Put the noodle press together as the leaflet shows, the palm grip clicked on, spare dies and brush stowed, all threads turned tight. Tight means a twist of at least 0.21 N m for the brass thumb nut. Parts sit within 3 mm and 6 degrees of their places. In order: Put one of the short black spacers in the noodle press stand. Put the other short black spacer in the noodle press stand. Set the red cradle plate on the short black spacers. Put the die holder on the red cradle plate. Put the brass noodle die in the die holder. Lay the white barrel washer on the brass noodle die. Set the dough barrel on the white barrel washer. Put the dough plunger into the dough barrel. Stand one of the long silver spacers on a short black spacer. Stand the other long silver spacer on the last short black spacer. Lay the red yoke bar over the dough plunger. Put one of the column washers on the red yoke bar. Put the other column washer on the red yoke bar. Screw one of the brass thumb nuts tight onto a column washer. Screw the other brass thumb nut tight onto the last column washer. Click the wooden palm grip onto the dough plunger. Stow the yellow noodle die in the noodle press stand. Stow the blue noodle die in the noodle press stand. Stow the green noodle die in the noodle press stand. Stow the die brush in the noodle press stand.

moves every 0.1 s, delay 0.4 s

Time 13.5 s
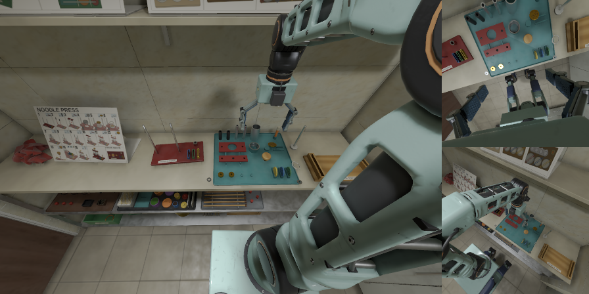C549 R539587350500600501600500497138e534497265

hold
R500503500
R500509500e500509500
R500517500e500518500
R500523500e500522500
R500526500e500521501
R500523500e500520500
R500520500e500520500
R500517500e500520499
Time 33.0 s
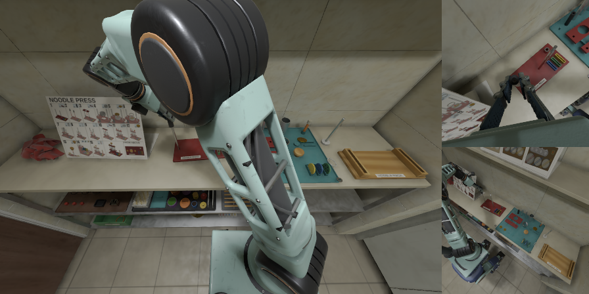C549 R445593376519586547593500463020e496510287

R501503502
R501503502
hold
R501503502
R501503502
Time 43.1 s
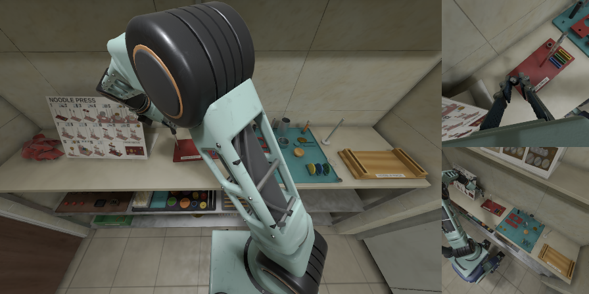C549 R445608377519586547593500463020e492513290

R503532503
R503523503
R503516503
R503513503
hold
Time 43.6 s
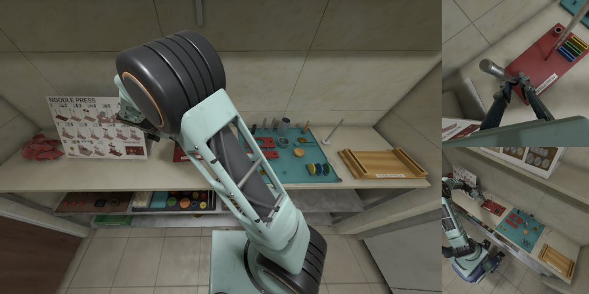C549 R446628377519586547593500463019e486519293

R503503503501501500514
hold
hold
hold
hold
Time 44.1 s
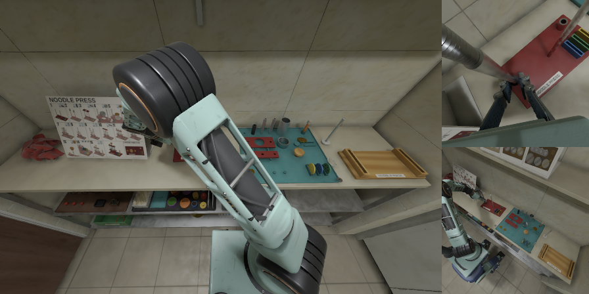C549 R446633377519586547593501462022e483521294

hold
R498490496
R496479492
R496471492499500500503
R499469499499501499500
R507470516500505499500
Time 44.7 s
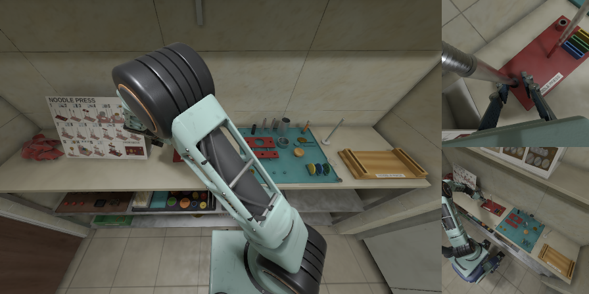C549 R446633377519586547592501462034e484521293

R514475532500508500500
R522480540499509500500
R528484539500508500500
R535489534500508500500
R541492530500510500500
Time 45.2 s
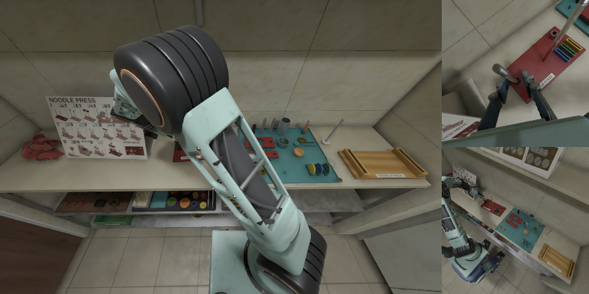C549 R446619377521586547591500459037e488517292

R546495527500511500500
R546497523501510500500
R548498520501509500500
R549499518500509500500
R550501516500510500500
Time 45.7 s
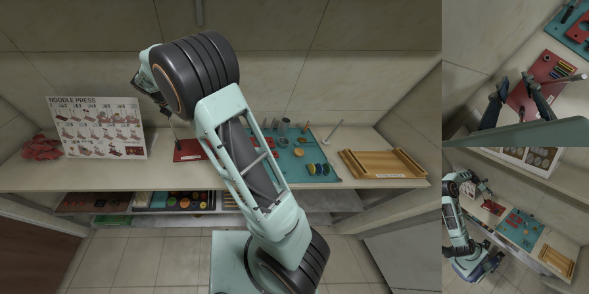C549 R466610398529587540582499442037e493520303

R550502513500510500500
R551503510500510500500
R550503507500510500500
R551505503500509500500
R550507498500508500500
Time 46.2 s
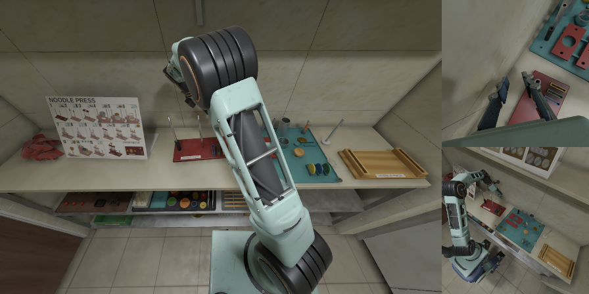C549 R493610408536587535569500428037e501520308

R549510492500508500500
R548512488500509500500e516494500
R546517488500508500500
R541522492500506500500
R528523498
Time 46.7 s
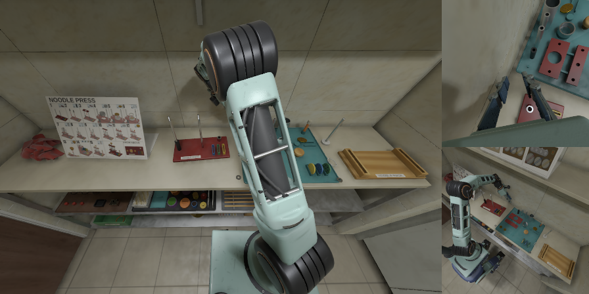C549 R519613410540587528557500418037e507519311

R515519503
R506511503
hold
hold
R499500500
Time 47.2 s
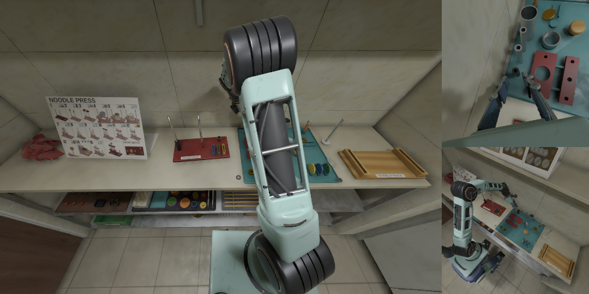C549 R541623405543587523547500412037e514518313

hold
R502505501
R506512502
R510517504500501500500
R510519505
